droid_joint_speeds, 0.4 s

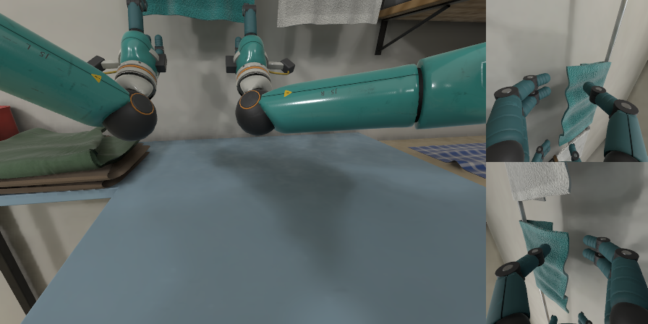R joints 81 34 -67 73 -67 -72 -60, 732 -99 1055, 79 -3 61, 61 -1 -79, 49, tips 0 -34 146, 12 33 147, -12 33 147. L joints 104 38 -108 77 -41 -91 -44, 723 95 1056, 80 -2 60, -60 2 80, 50, tips 0 34 146, 12 -33 146, -12 -33 147. Torso joints 414. Base. Head -8 23. Camera 192 -14 980, 91 -14 -39, -15 -99 0

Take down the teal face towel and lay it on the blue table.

[0.10, -0.06, 0.00, -0.20, -0.06, 0.04, 0.11, 0.61, 0.000, 0.000, 0.000, 0.000, 0.000, 0.000, 0.000, 0.000, 0.000, 0.07, -0.03, -0.04, -0.15, 0.02, 0.04, 0.10, 0.61, 0.000, 0.000, 0.000, 0.000, 0.000, 0.000, 0.000, 0.000, 0.000, -0.001, 0.000, 0.000, 0.000, 0.00, 0.00]
